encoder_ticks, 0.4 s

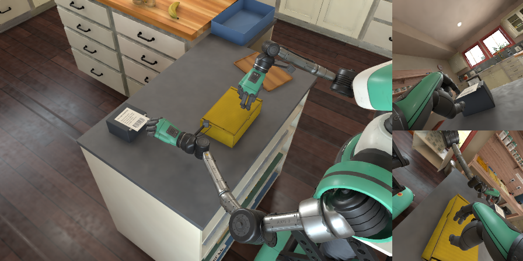R joints 50 37 -32 95 82 -91 -52, 497 -144 969, 6 -2 -100, 2 100 -2, 33, tips 15 23 125, 24 71 126, 6 70 125, -10 40 66, -21 39 60. L joints 47 22 -50 71 -52 -44 103, 739 166 946, 83 7 -56, -54 -20 -82, 11, tips 15 -28 124, 15 -64 125, 6 -44 74, -10 -40 66, -21 -39 59. Torso joints 276. Base. Camera 125 715 1871, 39 -52 -76, -81 -59 0
2621,2465,1687,3129,2977,1008,1460,33,15,23,125,24,71,126,6,70,125,-10,40,66,-21,39,60,2580,2300,1474,2856,1454,1551,3218,11,15,-28,124,15,-64,125,6,-44,74,-10,-40,66,-21,-39,59,276,0,0,2048

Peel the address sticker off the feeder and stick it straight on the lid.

2620,2464,1687,3128,2977,1008,1459,34,15,23,124,24,71,126,6,70,125,-10,40,66,-21,39,60,2584,2280,1462,2797,1338,1559,3330,11,15,-28,124,15,-65,125,6,-44,75,-10,-40,66,-21,-39,59,276,0,0,2048
